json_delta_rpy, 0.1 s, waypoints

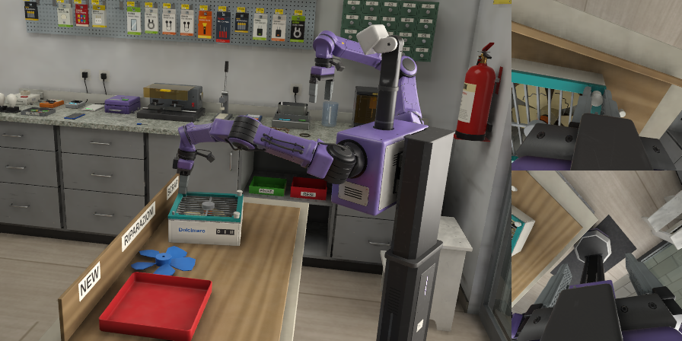R 407 -120 450, 0 0 -100, 0 -100 0, 94. L 654 367 122, 8 7 -99, 65 -76 0, 21. Base. Camera -708 1564 787, 62 -73 -31, -75 -66 5

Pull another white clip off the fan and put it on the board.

{"right": {"position": {"x": 0.4, "y": 0.7, "z": 0.2}}, "left": {"position": {"x": 1.4, "y": 1.1, "z": 0.7}, "rotation": {"roll": 4.7, "pitch": -5.6, "yaw": -0.2}, "grip": 0.00}}
